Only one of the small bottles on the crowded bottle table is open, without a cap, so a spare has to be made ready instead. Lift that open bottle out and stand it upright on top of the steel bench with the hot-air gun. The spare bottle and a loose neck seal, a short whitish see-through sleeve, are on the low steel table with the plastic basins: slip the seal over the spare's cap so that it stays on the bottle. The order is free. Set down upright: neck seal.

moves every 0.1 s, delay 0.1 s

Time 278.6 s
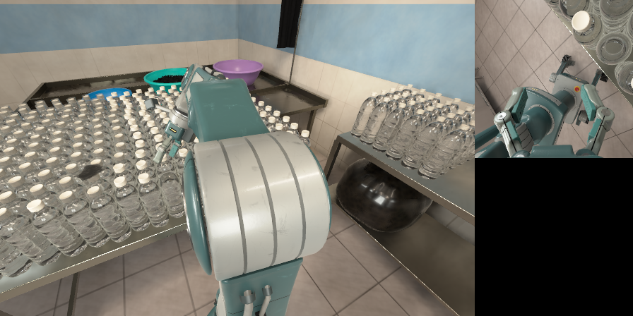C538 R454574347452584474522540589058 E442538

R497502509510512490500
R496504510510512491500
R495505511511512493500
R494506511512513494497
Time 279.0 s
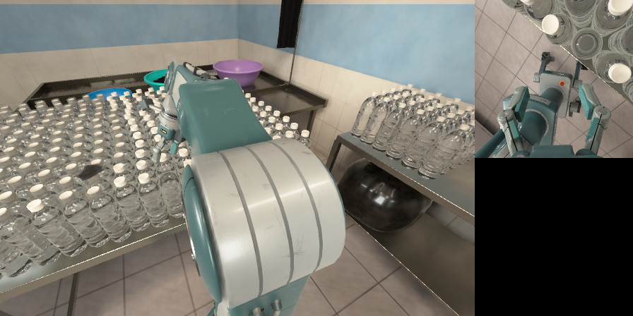C538 R452576352462593495542522588054 E442538

R494506510512513496500
R494506510512512498500
R495505508511510500500
R496503505508507500500
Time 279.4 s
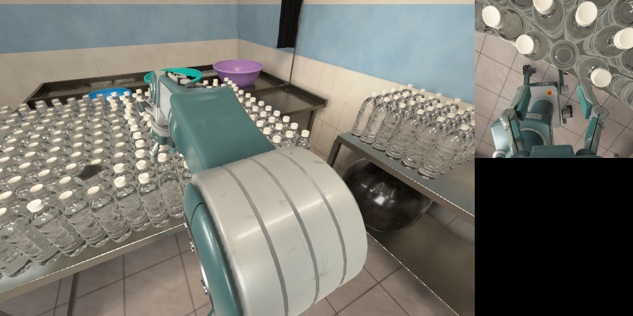C538 R449579356468593517559505581051 E442538

R498501503505504500500
R500499501502501500500
hold
hold
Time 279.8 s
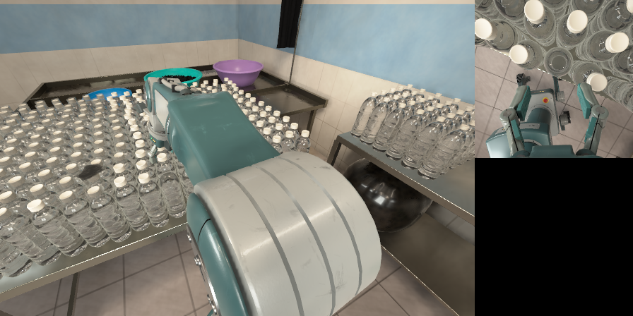C538 R448580357470592525562500578051 E442538

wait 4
R502498500
hold
hold
R500500500
R498507503
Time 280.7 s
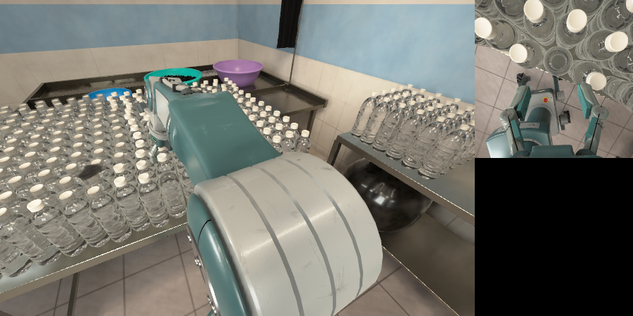C538 R449580357469592525562500578051 E442538

R496515506
R494523509
R493527511
R493527510
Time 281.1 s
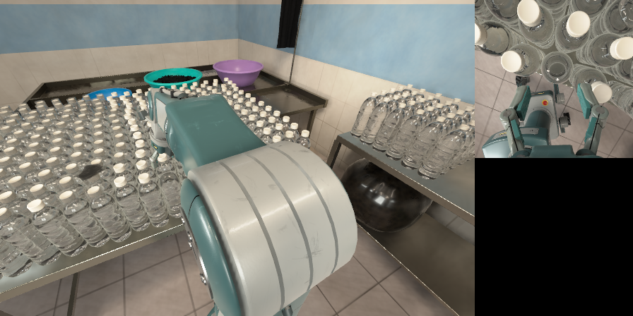C538 R446588360470592524562500578051 E442538

R495523507
R497518505
R498516503
R498513502
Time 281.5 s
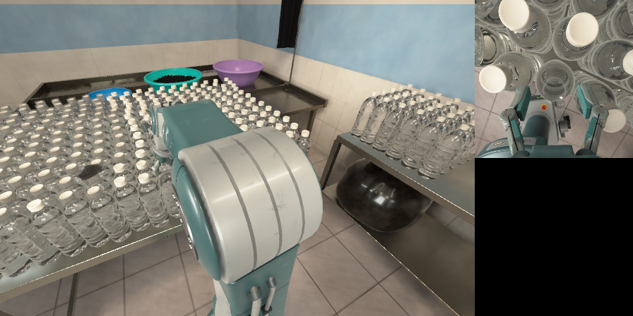C538 R444598363470592524562500578051 E442538

R498510501
R499506500
hold
hold
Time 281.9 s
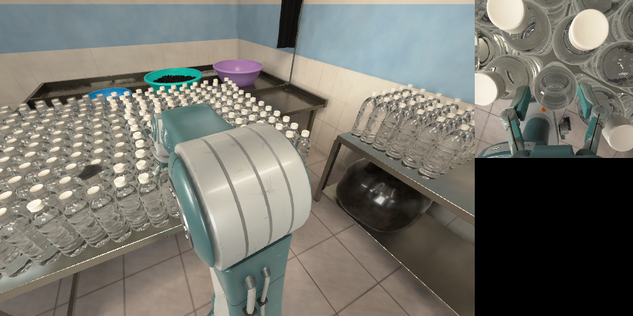C538 R443602364470592525562500578051 E442538

R501498500
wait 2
R501499500500500500460
R501499500500500500460
R501499500500500500460
R501498499500500500460
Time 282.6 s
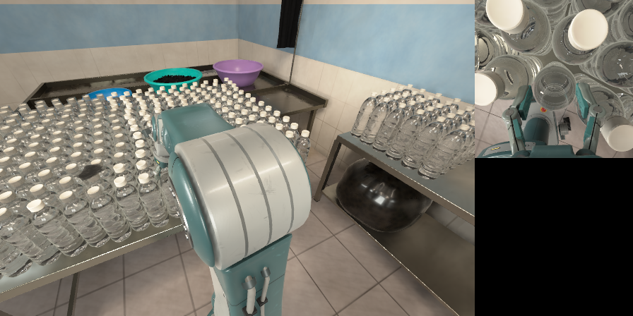C538 R443602364470592525562500578042 E442538

R501500499500500500490
R500501500500500500490
R500496500500500500490
R501488499
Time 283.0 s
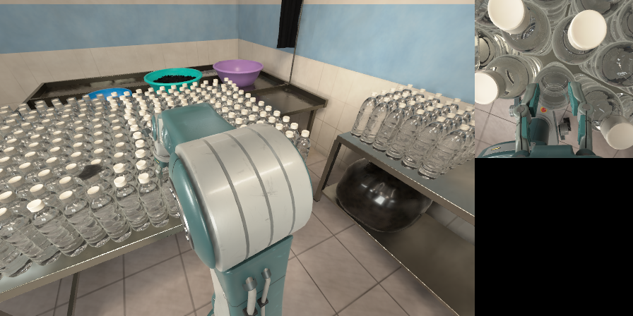C538 R443602364469592525562500578031 E442538

R501476499
R501467500
R501457500
R501448499
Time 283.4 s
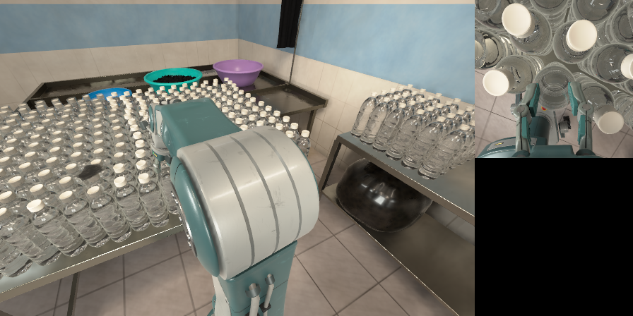C538 R443594364469592524562500578031 E442538

R501444499
R501444500
R501444500
R501444500
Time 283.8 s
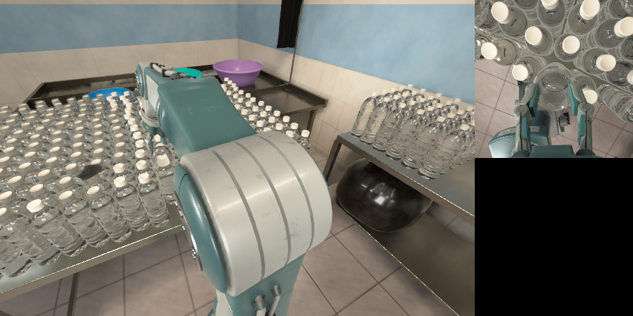C538 R443572364469592524562500578031 E442538

R501446500
R501448500
R501456499
R501468499
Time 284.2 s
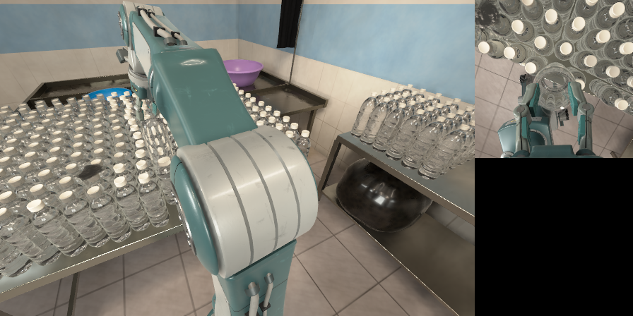C538 R443549364470592524562500578031 E442538

R501481500
R501490500
hold
hold
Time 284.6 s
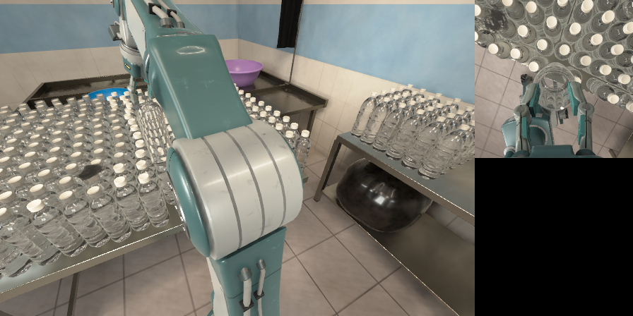C538 R443541364469592525562500578031 E442538

R501498499
E504500
E516500
E534500
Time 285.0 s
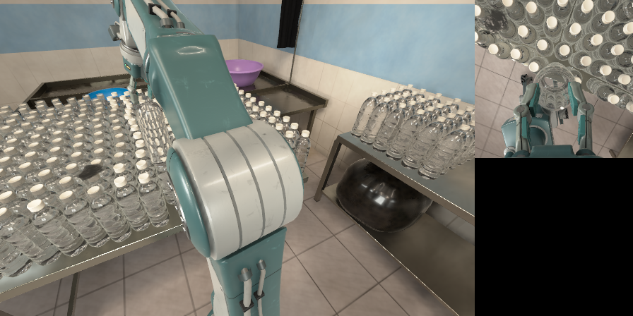C538 R444541364469592525563500578031 E443538

E556500
E579500
E601500
E622500
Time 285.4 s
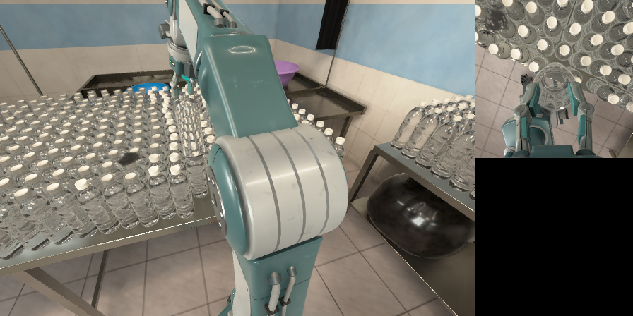C538 R473541372475592530577500564031 E454538

E639500
E655500
E667500
E677500
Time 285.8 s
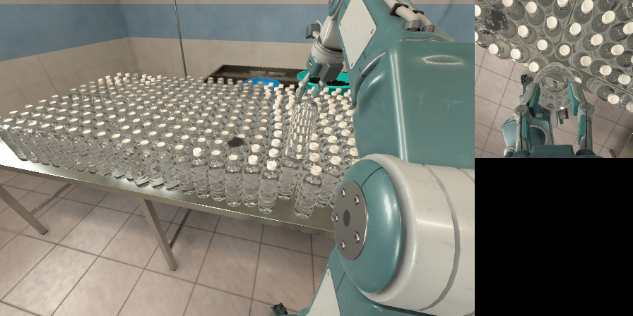C538 R556541364495592539599500513031 E487538

E684500
E687500
E687500
E683501
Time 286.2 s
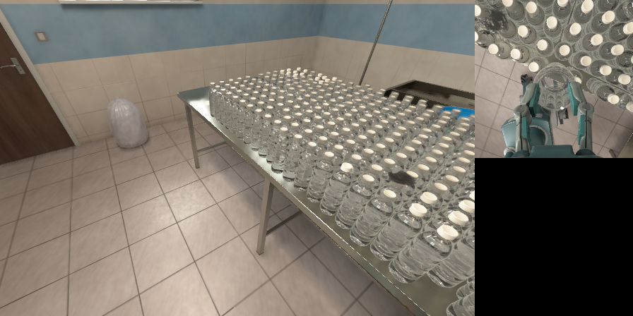C538 R637541283524592531579500439031 E531538

E676501
E666500
E653500
E638500
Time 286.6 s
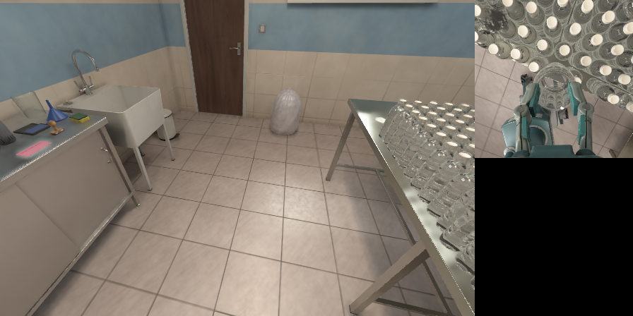C538 R639541170539592505514500401031 E576538

E619500
E599500
E577500
E553500
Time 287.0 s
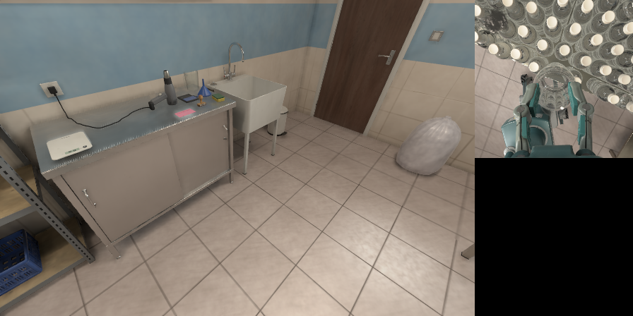C538 R589541105536592484460500408031 E607538

E530500
hold
hold
hold
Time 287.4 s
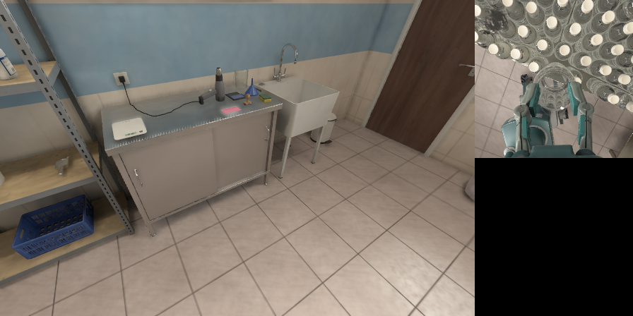C538 R566541091533592478444500417031 E618538

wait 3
E498500
E487500
E467501
E441502
